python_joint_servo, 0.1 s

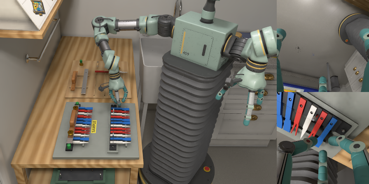R joints 78 65 -103 122 -119 74 -1, 367 -268 883, -4 22 -97, -79 -60 -11, 25, tips 0 -21 147, 18 10 147, -18 10 146. L joints 131 46 -114 75 -112 131 -111, 511 367 1260, 0 0 -100, 0 -100 0, 142, tips 0 82 147, 71 -41 147, -71 -41 147. Torso joints 424. Base. Camera 1352 494 1818, -69 -45 -57, -59 81 7
right.servo_j([1.361, 1.132, -1.794, 2.129, -2.082, 1.297, -0.026])
right.gripper.move(0.025)
right.move_thumb(0.000, -0.021, 0.147)
right.move_index(0.018, 0.010, 0.147)
right.move_middle(-0.018, 0.010, 0.146)
left.servo_j([2.288, 0.802, -1.989, 1.309, -1.963, 2.279, -1.941])
left.gripper.move(0.142)
left.move_thumb(0.000, 0.082, 0.147)
left.move_index(0.071, -0.041, 0.147)
left.move_middle(-0.071, -0.041, 0.147)
torso.move(0.424)
base.move(0.000, 0.000, 0.000)

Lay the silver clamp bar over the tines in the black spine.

right.servo_j([1.368, 1.144, -1.801, 2.127, -2.077, 1.296, -0.067])
right.gripper.move(0.028)
right.move_thumb(0.000, -0.023, 0.147)
right.move_index(0.020, 0.011, 0.147)
right.move_middle(-0.020, 0.012, 0.146)
